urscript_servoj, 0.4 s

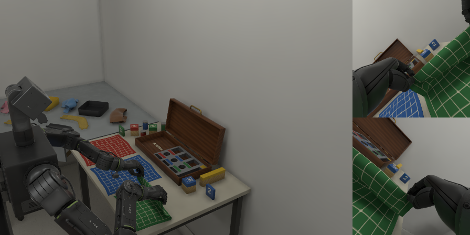R joints 32 45 -55 124 -4 -73 68, 525 -156 99, 41 -1 -91, 91 -3 41, 0, tips 15 43 100, 19 51 106, 5 47 105, -10 41 102, -23 43 92. L joints 55 36 -81 118 0 -75 80, 530 53 99, 41 -5 -91, -90 11 -41, 0, tips 13 -45 99, 20 -50 106, 3 -45 104, -10 -42 102, -23 -43 92. Torso joints 715. Base. Camera -66 -1170 1048, 50 76 -42, 84 -54 2
servoj([0.5590, 0.7881, -0.9587, 2.1628, -0.0631, -1.2774, 1.1870]) # right
rq_move(255) # right
set_thumb([0.015, 0.043, 0.100]) # right
set_index([0.019, 0.051, 0.106]) # right
set_middle([0.005, 0.047, 0.105]) # right
set_ring([-0.010, 0.041, 0.102]) # right
set_little([-0.023, 0.043, 0.092]) # right
servoj([0.9601, 0.6283, -1.4193, 2.0575, -0.0080, -1.3154, 1.3891]) # left
rq_move(255) # left
set_thumb([0.013, -0.045, 0.099]) # left
set_index([0.020, -0.050, 0.106]) # left
set_middle([0.003, -0.045, 0.104]) # left
set_ring([-0.010, -0.042, 0.102]) # left
set_little([-0.023, -0.043, 0.092]) # left
set_torso([0.715])
set_base([0.000, 0.000, 0.0000])

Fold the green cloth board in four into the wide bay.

servoj([0.4029, 0.8116, -1.0087, 2.2284, -0.3685, -1.2456, 1.3088]) # right
set_thumb([0.019, 0.070, 0.080]) # right
set_index([0.016, 0.024, 0.093]) # right
set_middle([0.004, 0.034, 0.098]) # right
servoj([0.8647, 0.7136, -1.5002, 2.1395, -0.2704, -1.2236, 1.4799]) # left
set_thumb([0.018, -0.070, 0.080]) # left
set_index([0.016, -0.025, 0.093]) # left
set_middle([0.004, -0.035, 0.099]) # left
set_ring([-0.010, -0.041, 0.102]) # left
set_torso([0.716])
set_base([0.000, 0.000, 0.0001])
